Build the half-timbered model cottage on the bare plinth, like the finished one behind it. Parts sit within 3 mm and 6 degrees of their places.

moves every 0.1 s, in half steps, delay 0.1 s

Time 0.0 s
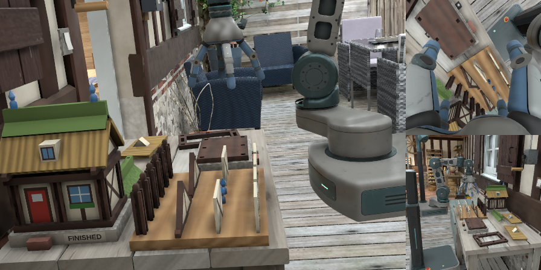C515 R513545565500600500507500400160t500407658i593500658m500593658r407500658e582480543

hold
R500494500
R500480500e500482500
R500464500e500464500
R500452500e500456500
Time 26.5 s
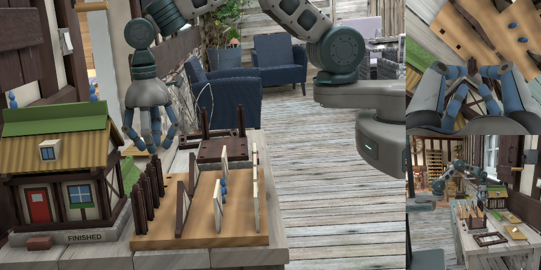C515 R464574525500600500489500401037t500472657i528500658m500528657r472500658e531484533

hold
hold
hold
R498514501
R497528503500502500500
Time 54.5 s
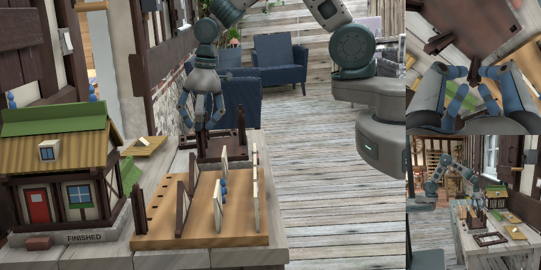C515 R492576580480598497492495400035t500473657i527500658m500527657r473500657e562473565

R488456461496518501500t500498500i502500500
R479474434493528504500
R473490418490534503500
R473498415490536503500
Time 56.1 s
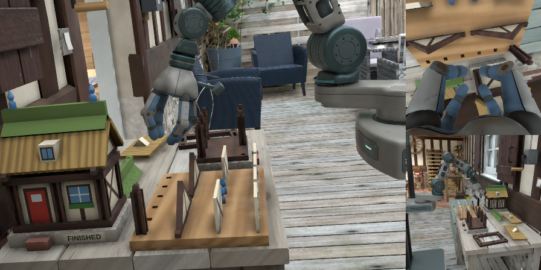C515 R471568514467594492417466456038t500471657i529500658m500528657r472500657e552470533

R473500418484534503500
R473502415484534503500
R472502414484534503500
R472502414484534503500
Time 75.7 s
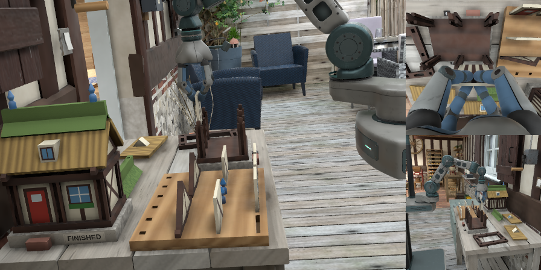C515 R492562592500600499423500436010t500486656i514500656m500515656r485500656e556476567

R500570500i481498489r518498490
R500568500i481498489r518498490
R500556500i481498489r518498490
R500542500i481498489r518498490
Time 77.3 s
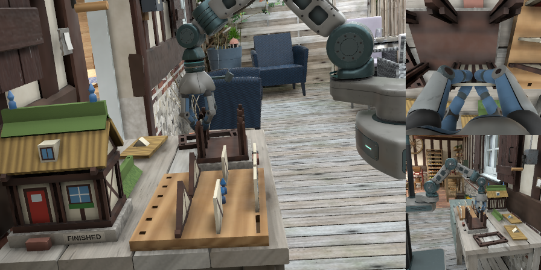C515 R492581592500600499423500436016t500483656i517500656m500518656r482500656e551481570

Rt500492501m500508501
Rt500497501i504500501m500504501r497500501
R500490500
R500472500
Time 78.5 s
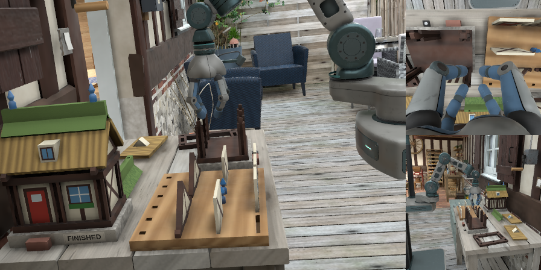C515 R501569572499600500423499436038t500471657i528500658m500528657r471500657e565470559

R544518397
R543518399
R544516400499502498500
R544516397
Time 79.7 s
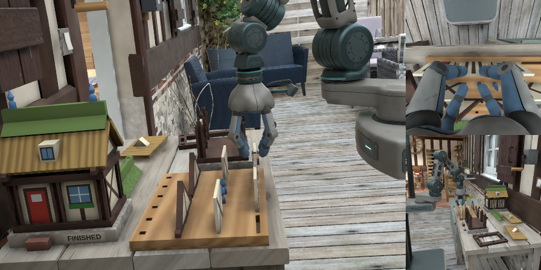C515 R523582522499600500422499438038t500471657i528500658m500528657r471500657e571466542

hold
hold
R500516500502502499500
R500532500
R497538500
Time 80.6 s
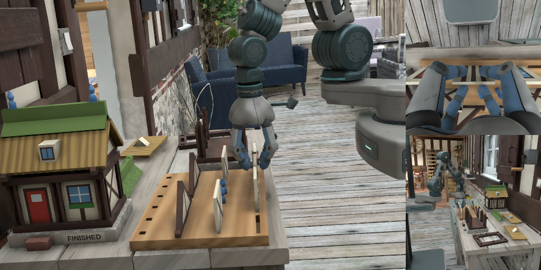C515 R523590522500600500421500438038t500471657i528500658m500528657r471500657e564468539

Rt500506500i494500500m500494500r506500500
Rt500512500i488500500m500488500r512500500
Rt500512500i487500500m500488500
Rt500512500i488500500m500488500r512500500
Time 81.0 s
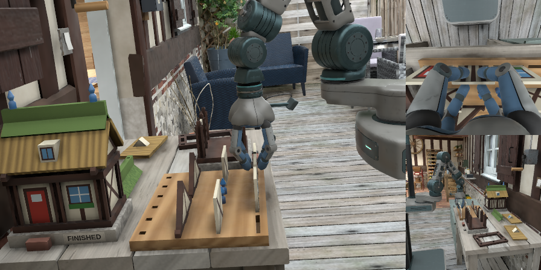C515 R523590522500600500421500438024t500479658i522500658m500522658r478500658e564468539

Rt500503499i495500498m500496498r504500498
Rt500506496i489500494m500489494r510500494
Rt500511492i482500488m500482488r518500489
Rt500513492i479500487m500479487r521500488
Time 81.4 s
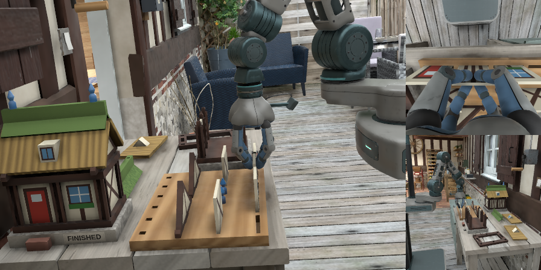C515 R523590522500600500421500438012t500485656i515500657m500516657r484500656e564468539

R500498500m500480489r519500490
R500484500t500511494i481500489m500481489
R500468500r518500490
R500462500
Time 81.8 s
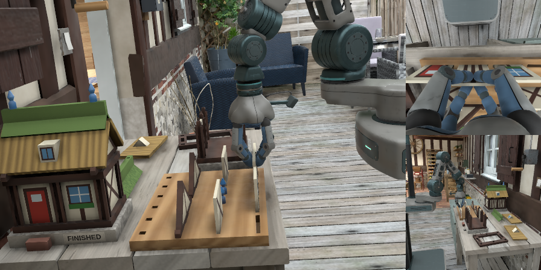C515 R523588522499600500421500438010t500486655i514500656m500515656r485500656e565468539

R500464500
R500478500
R500492500
hold
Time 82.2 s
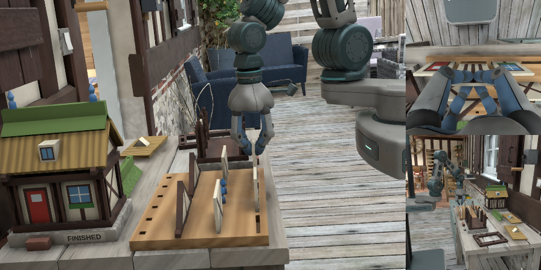C515 R523582522499600500421500438010t500486655i514500656m500515656r485500656e571466542

hold
R508484501
R517462501
R526434507
R535412510
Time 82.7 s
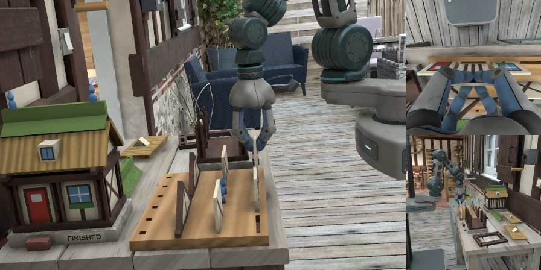C515 R525578522499600500421500438010t500486655i514500656m500515656r485500656e575465543

R535402517
R533400524
R524400538
R515406552
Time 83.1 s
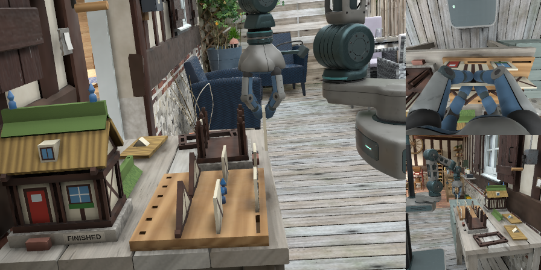C515 R533556527499600500421499438010t500486655i514500656m500515656r485500656e597465554

R500418568
R484432581
R468454592e489492499
R457472598502498499500
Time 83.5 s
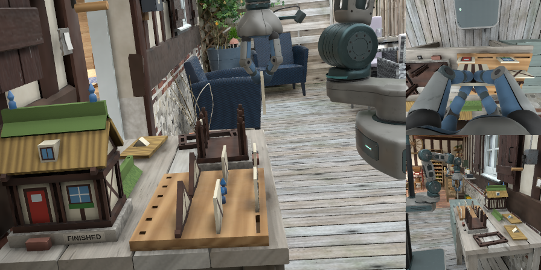C515 R532540540499600500421499438010t500486655i514500656m500515656r485500656e603465555

R451486601500498500500
R447494599
R449502601
R450506602
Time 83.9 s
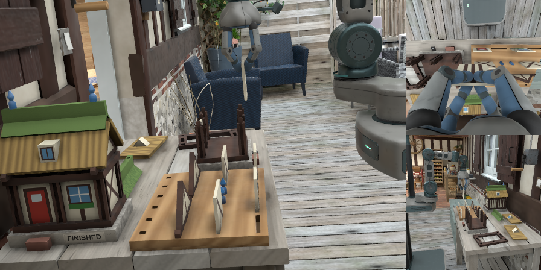C515 R521536563500600499422499438010t500486655i514500656m500515656r485500656e591464556

R450510602501498502500
R450514599
R450518599
R449522601
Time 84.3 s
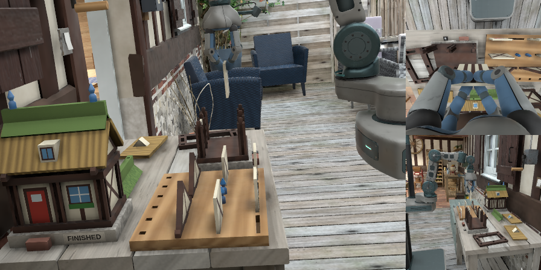C515 R511538584500600499423499437010t500486655i514500656m500515656r485500656e577467563

R449524601
R450528599501498502500
R453534594
R457540586
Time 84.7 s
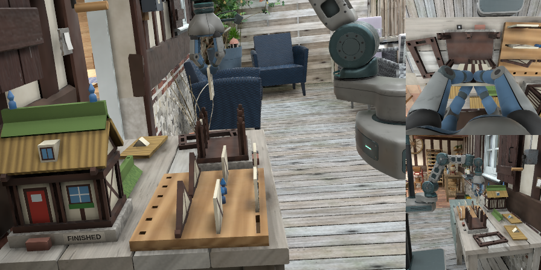C515 R500543605500600498423499436010t500486655i514500656m500515656r485500656e563475573

R469542557
R483540530
R493524511
Rt500510495r519500489
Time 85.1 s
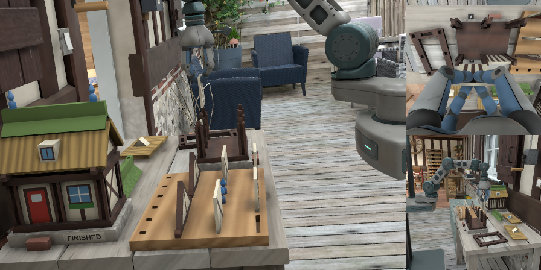C515 R495551615499600499423499436010t500486655i514500656m500515656r485500656e557481578

hold
R500500500501500502500
hold
hold
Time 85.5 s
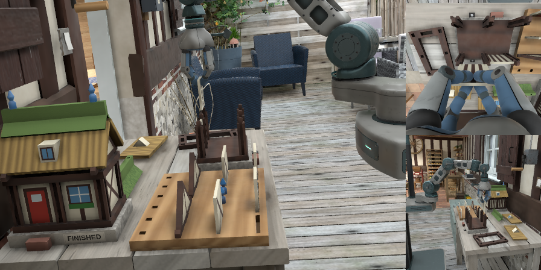C515 R495552615499600499423499436010t500486656i514500656m500515656r485500656e557481578

R497508500
R497518500503498500500
R497524500
R499526498
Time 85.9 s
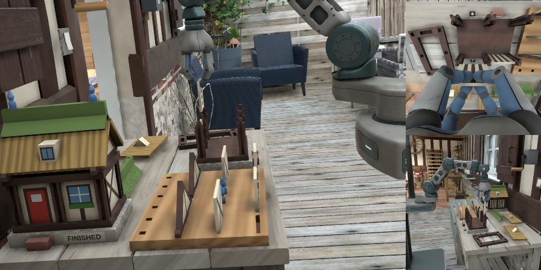C515 R494555616498600500424499435010t500486656i514500656m500515656r485500656e557481578

R500526500
R500528500
R500542500
R500556500e497518513
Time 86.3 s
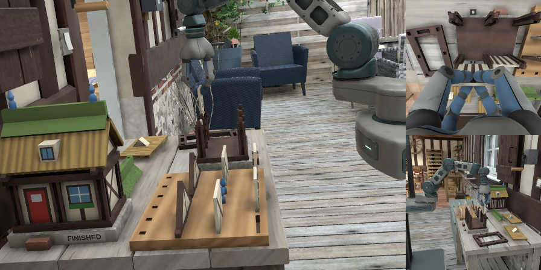C515 R494561615498600501424499435010t500486656i514500656m500515656r485500656e556482578

R500568500e496522514
R500570503e492522512
R498560501e489516509
R500546500
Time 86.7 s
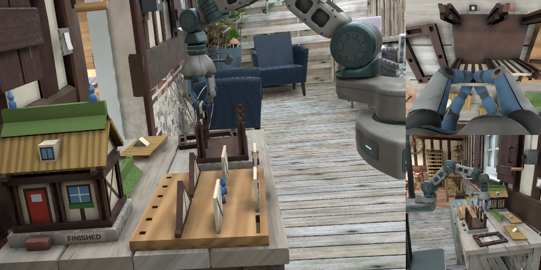C515 R494573616499600501424499435010t500486656i514500656m500515656r485500656e554486581

R500530500
R500522500
hold
hold
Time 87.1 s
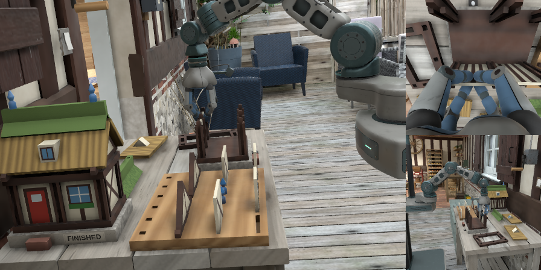C515 R494581616499600501424499435010t500486656i514500656m500515656r486500656e553488582

R500502500
hold
Rt500508496i485500492m501485492r514500492
Rt500503499i495500498m500495498r505500498
Rt500499500i501500500m500501500r499500500
Rt500497500i503500500m500503500r497500500
Rt500495500i505500500m500505500r495500500
Rt500490500i510500500m500509500r491500500
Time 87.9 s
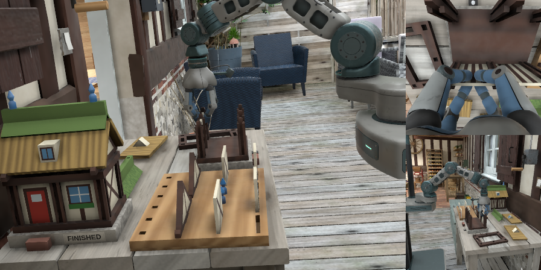C515 R494581616498600501424499435016t500483656i517500657m500518656r482500656e553488582

Rt500489501i511500500m500510501r489500501
Rt500494501i507500501m500506501r494500501
R500496500
R502482499
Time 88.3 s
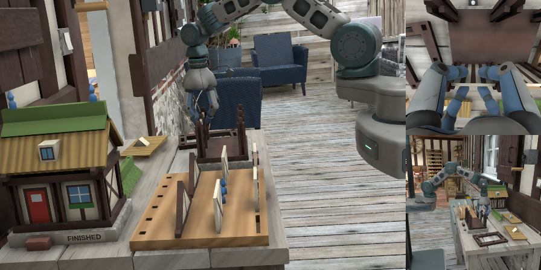C515 R494582616498600501424499435034t500473657i526500657m500526657r474500657e553488582

R502466496
R505452488
R512446474t500498500i502500500m500502500r498500500
R524450448
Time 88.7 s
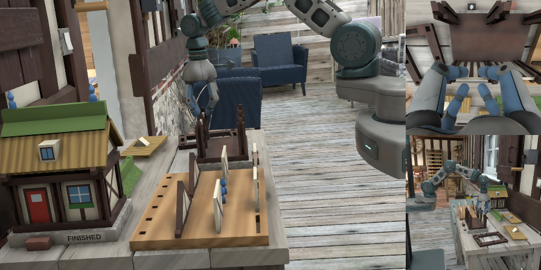C515 R495574614498600501424499435033t500474657i527500658m500526657r474500657e555485580

R537460422499502498500m500502500
R541470408
R541478406r499500500
R544484406
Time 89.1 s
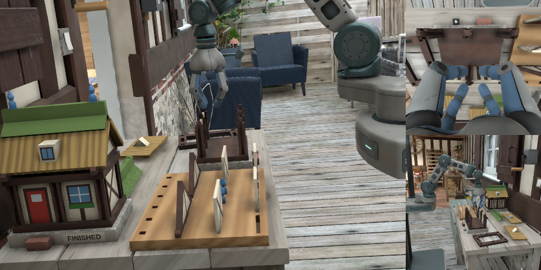C515 R504565595498600501423499436037t500472657i528500658m500528657r472500657e567473569

R544490406499502498500
R542496404
R541504403
R542510404499502498500
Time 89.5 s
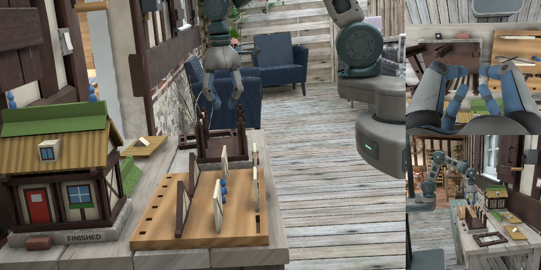C515 R513564575498600501423499437037t500472657i528500658m500528657r472500657e578467560

R542518404
R541528406
R539538413
R533552428e495504488
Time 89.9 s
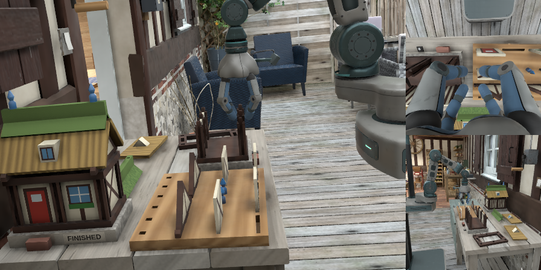C515 R522570555499600501422500438037t500472657i528500658m500528657r472500657e583465555

R525564443499502498500e478508490
R516560466
R506544485
R502522496
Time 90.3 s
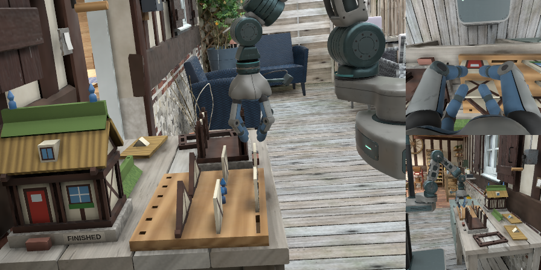C515 R526582547500600501421500438037t500472657i528500658m500528657r472500657e578467553

hold
R500500500
hold
R500502500
R500514500
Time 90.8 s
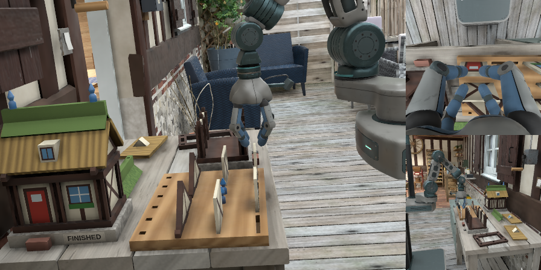C515 R526583547499600501421500438037t500472657i528500658m500528657r472500657e577467553

R502528499497498500500
R500536500
R500532500
R502520499
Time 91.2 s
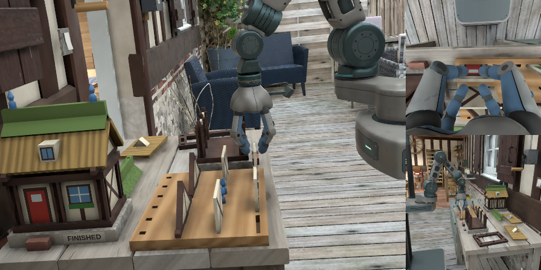C515 R526590546500600499422499438037t500472657i528500658m500528657r472500657e572469552

hold
hold
Rt500505500i494500500m500494500r505500500
Rt500511500i488500500m500488500r511500500
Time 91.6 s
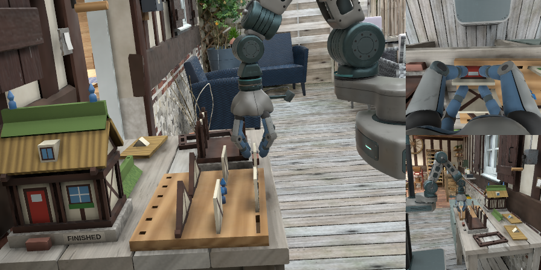C515 R526590546500600499422499438036t500473657i528500658m500527657r472500657e571469552

Rt500511500i488500500m500488500r511500500
Rt500511500i488500500m500488500r512500500
Rt500502499i496500498m500496498r504500498
Rt500506497i489500494m500490494r510500495
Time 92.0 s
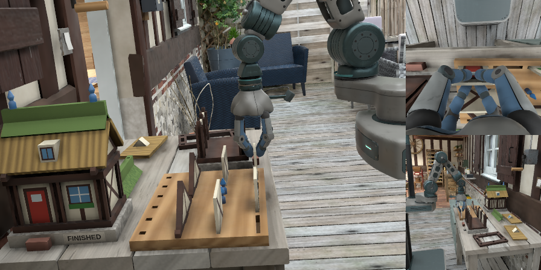C515 R526590546499600499422499438014t500484658i517500658m500516658r483500658e571469552

Rt500510494i482500489m500482489r517500490
Rt500513493i479500488m500479488r520500489
R500498500m500481489r518500490
R500484500r517500490
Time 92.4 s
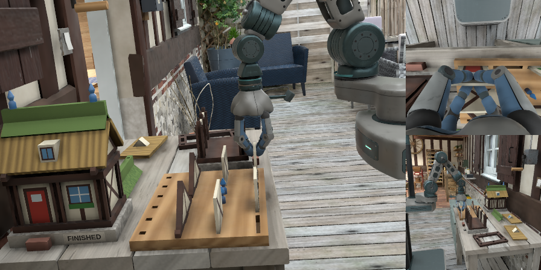C515 R526590546500600499422499438010t500485656i515500656m500514656r486500656e571469552

R500468500
R500462500
R500464500
R500478500
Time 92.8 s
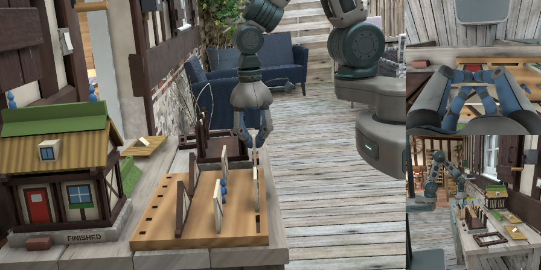C515 R526583546499600499422499438010t500485656i514500656m500514656r486500656e577467553

R500492500
hold
hold
R500482503
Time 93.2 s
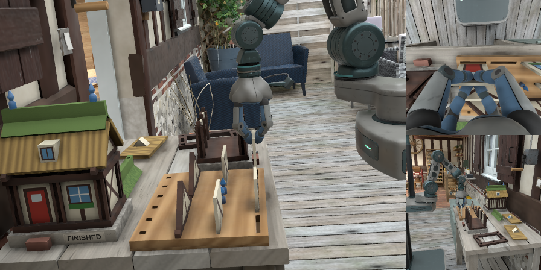C515 R526582546500600499422499438010t500485656i514500656m500514656r486500656e578466553

R500460506
R499434517
R496416532
R496410551
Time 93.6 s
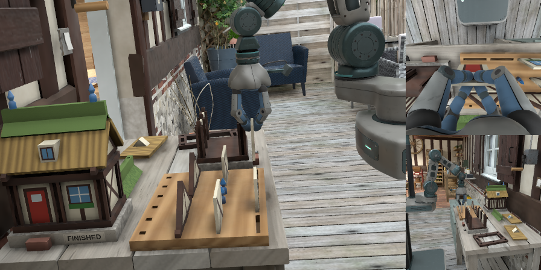C515 R526572549499600499422499438010t500485656i514500656m500514656r486500656e584465554

R496414564502498499500
R493422576
R491432583
R490446594500498497500
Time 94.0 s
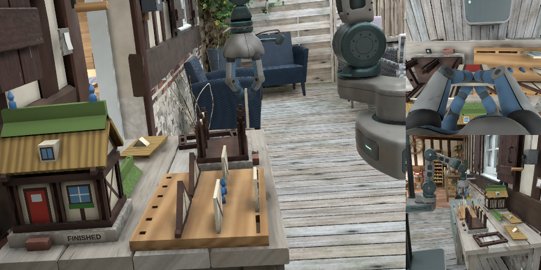C515 R524552565499600500422499437010t500486656i514500656m500514656r486500656e593464557

R491462599
R492484596
R491504583
R494520555
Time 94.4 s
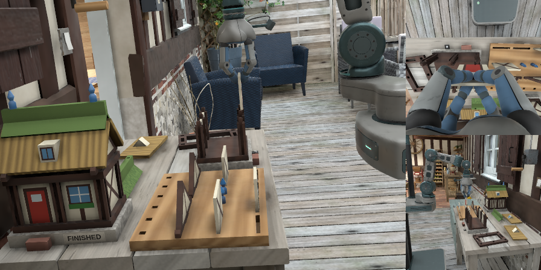C515 R522548585501600499423500436010t500486656i514500656m500514656r486500656e588465562

R496528527
R499520508
hold
hold
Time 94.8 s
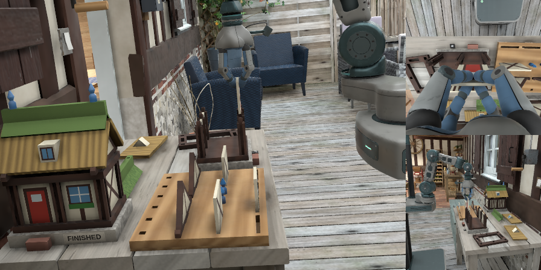C515 R522552589501600500423500436010t500486656i514500656m500514656r486500656e586466564

hold
R500510500501498502500
R500520500
R503524500
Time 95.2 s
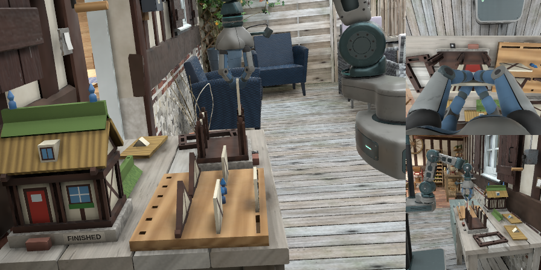C515 R522553589500600500424500436010t500486656i514500656m500514656r486500656e586466564

R502526499m501482490
R500526500m501482490
R500528500m501482490e493506511
R500542500m501482490
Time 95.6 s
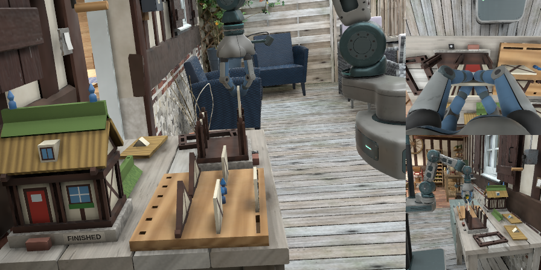C515 R522560589500600500424500436010t500486656i514500656m500514656r486500656e584467565

R500556500m501482490
R497568500m502482490
R497570500m502482490
R501560502m502482490
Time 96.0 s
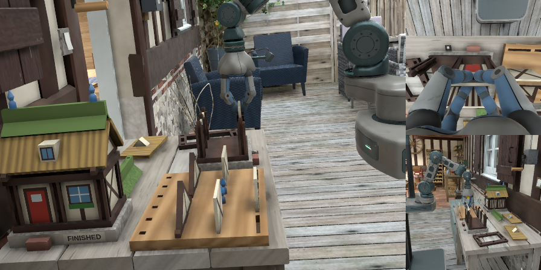C515 R522572589500600500424500436010t500486656i514500656m500514656r486500656e581469567

R500546500m502482490
R500532500m502482490
R500522500m502482490
Rm502482490r516499491
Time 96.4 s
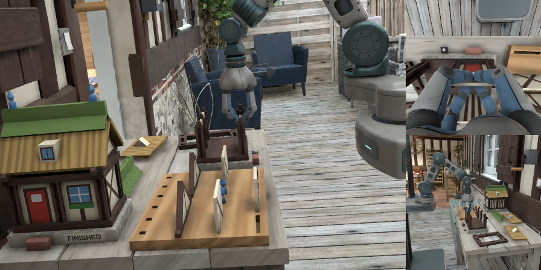C515 R522581589500600500424500436010t500486656i514500656m500514656r486500656e575471569

Rm502482490
Rm502482490
Rm502482490
Rm502482490
Rt500507497i488500494m501489494r510500495
Rt500501499i498500499m500498499r502500499
Rt500498500i502500500m500502500r498500500
Rt500496500i504500500m500504500r496500500
Rt500492500i509500500m500508500r492500500
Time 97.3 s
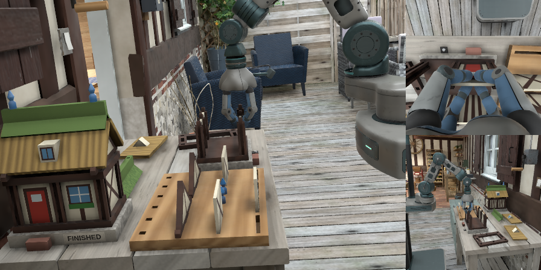C515 R522581589500600500424500436015t500483656i517500657m500517656r483500656e575471569

Rt500490501i510500501m500510501r490500501
hold
Rt500497501i504500501m500504501r496500501
R500494500
